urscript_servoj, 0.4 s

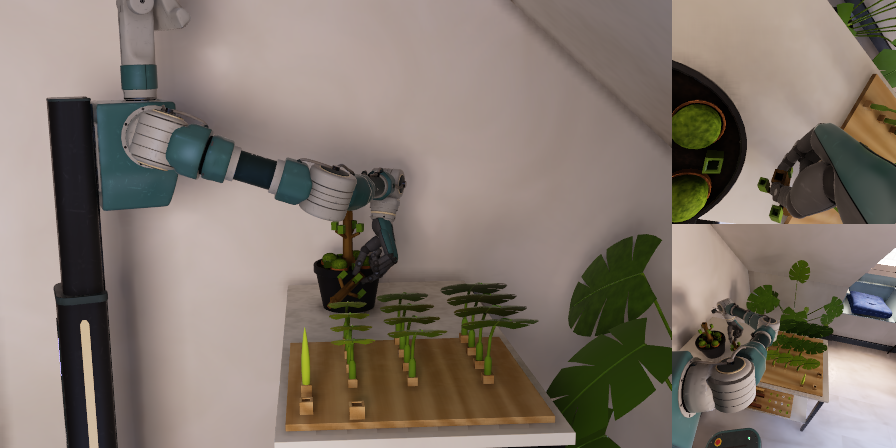R joints 69 19 -78 69 73 -104 74, 526 -48 114, -71 12 -69, 57 -47 -67, 3, tips 15 35 124, 15 61 125, 7 45 63, -10 42 56, -22 42 51. Torso joints 737. Base. Camera -196 -1810 594, 35 92 -19, 93 -36 -2
servoj([1.2130, 0.3369, -1.3701, 1.1958, 1.2710, -1.8098, 1.2935])
rq_move(247)
set_thumb([0.015, 0.035, 0.124])
set_index([0.015, 0.061, 0.125])
set_middle([0.007, 0.045, 0.063])
set_ring([-0.010, 0.042, 0.056])
set_little([-0.022, 0.042, 0.051])
set_torso([0.737])
set_base([0.000, 0.000, 0.0000])

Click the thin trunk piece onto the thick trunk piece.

servoj([1.2851, 0.3987, -1.2702, 1.4580, 1.2437, -1.7741, 1.3501])
rq_move(255)
set_thumb([0.017, 0.053, 0.117])
set_index([0.019, 0.042, 0.118])
set_ring([-0.011, 0.042, 0.056])
